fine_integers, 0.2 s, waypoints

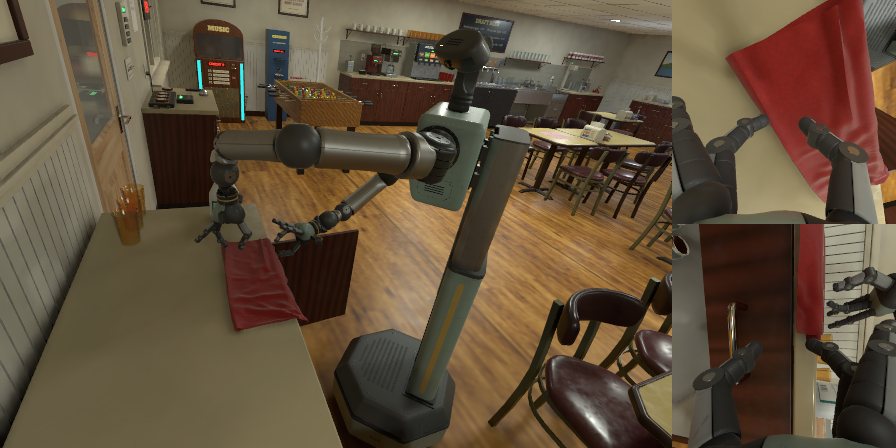R 515 228 859, 38 91 -17, 7 16 98, 50, tips 0 -35 145, 23 100 131, 0 33 146, -23 100 131. L 569 414 954, -5 -2 -100, -97 -24 5, 34, tips 0 26 144, 23 -103 129, 0 -25 147, -23 -102 129. Camera -28 1111 1562, 31 -81 -49, -90 -41 11
51453,22778,85920,4403,21836,18309,4985,0,-3465,14490,2303,10009,13141,0,3291,14620,-2303,10025,13131,56930,41373,95364,24438,-19024,-451,3378,0,2647,14448,2303,-10286,12881,0,-2501,14666,-2303,-10249,12934

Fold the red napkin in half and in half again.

51487,22960,85937,4476,21866,18329,4969,0,-3433,14465,2303,10354,12810,0,3300,14613,-2303,10307,12855,58724,39576,94817,25781,-16998,-507,3353,0,2690,14458,2303,-10267,12948,0,-2474,14673,-2303,-10267,12921
